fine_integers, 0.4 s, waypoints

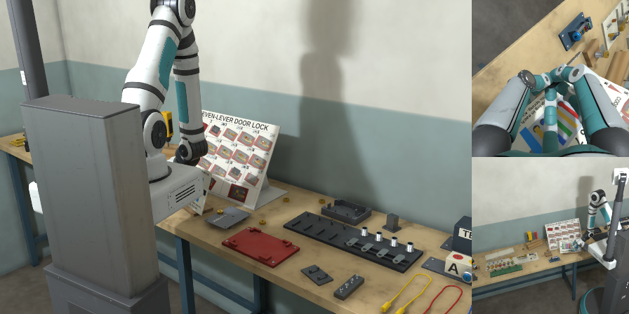R 382 226 102, 19 67 -72, 98 -15 12, 4, tips 0 -6 146, 12 -5 145, 7 11 146, -6 9 146, -13 -5 145. Base. Camera -717 -805 750, 78 53 -35, 55 -84 -5
38243,22635,10179,-19196,-17403,-8885,375,0,-645,14551,1226,-522,14479,670,1052,14564,-592,890,14570,-1331,-520,14487,0,0,0

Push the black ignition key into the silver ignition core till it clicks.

41202,28970,4093,-19707,-17482,-9011,0,0,428,13863,317,362,13860,-41,-537,13563,105,-1102,13262,-217,550,13686,-5,-6,1
